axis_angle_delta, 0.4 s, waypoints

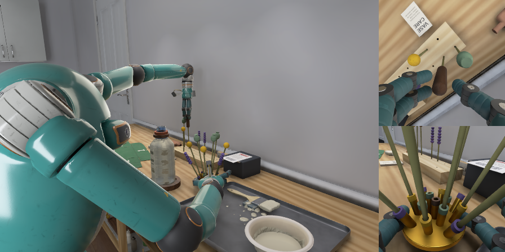R 478 217 35, 26 94 -21, 96 -23 14, 87, tips 0 -53 149, 12 76 146, -12 27 147. L 480 630 212, -2 -7 -100, 39 92 -7, 25, tips 0 22 146, 12 -20 146, -12 -20 147. Base. Camera 211 -711 447, 20 96 -21, 98 -21 -3

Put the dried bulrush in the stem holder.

right position: 0.0 0.0 -0.2; rotation: -0.95 0.29 0.13 0.3; gripper: 7.1; thumb: 0.0 0.4 0.1; index: 0.0 0.0 0.0; middle: 0.0 -1.1 -0.4
left position: 0.0 0.1 0.2; gripper: 0.9; thumb: 0.0 -1.0 0.0; index: 0.0 0.8 0.0; middle: 0.0 0.8 0.0
